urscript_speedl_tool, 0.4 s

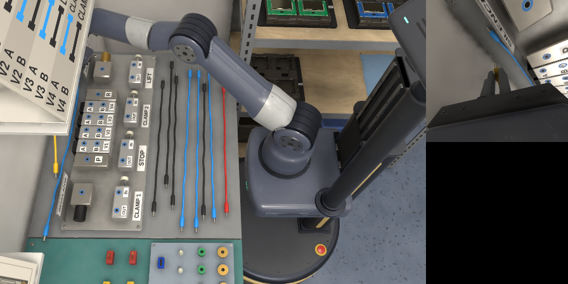R -411 972 764, -39 91 -13, 88 32 -35, 11. Base. Camera 1073, 3 88 48, 100 -4 0

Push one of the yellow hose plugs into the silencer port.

speedl(in_tool([0.045, -0.001, -0.072, -0.08, -0.41, 0.56]), a=5)
rq_move(254)
set_base([0.000, 0.000, 0.000])
